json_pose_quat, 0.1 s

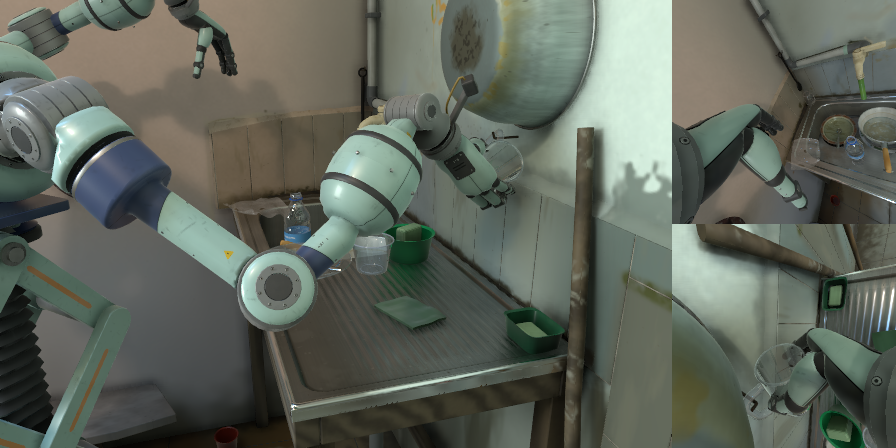R 541 -656 240, 99 -4 -15, -15 -55 -82, 64, tips 15 12 125, 21 95 127, 4 88 126, -12 89 122. L 594 -4 386, 0 0 -100, -100 0 0, 96, tips 15 12 123, 21 -106 124, 4 -106 125, -13 -107 122. Camera -360 -877 445, 81 48 -32, 50 -86 -2
{"right": {"position": [0.541, -0.656, 0.240], "rotation": [0.297, -0.662, 0.370, -0.580], "gripper": 0.064, "thumb": [0.015, 0.012, 0.125], "index": [0.021, 0.095, 0.127], "middle": [0.004, 0.088, 0.126], "ring": [-0.012, 0.089, 0.122]}, "left": {"position": [0.594, -0.004, 0.386], "rotation": [0.001, -0.708, 0.707, 0.001], "gripper": 0.096, "thumb": [0.015, 0.012, 0.123], "index": [0.021, -0.106, 0.124], "middle": [0.004, -0.106, 0.125], "ring": [-0.013, -0.107, 0.122]}}

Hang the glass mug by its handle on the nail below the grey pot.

{"right": {"position": [0.540, -0.655, 0.240], "gripper": 0.053, "thumb": [0.015, 0.012, 0.124], "index": [0.020, 0.094, 0.128], "middle": [0.004, 0.089, 0.125], "ring": [-0.012, 0.090, 0.122]}, "left": {"rotation": [0.001, -0.708, 0.707, 0.000]}}
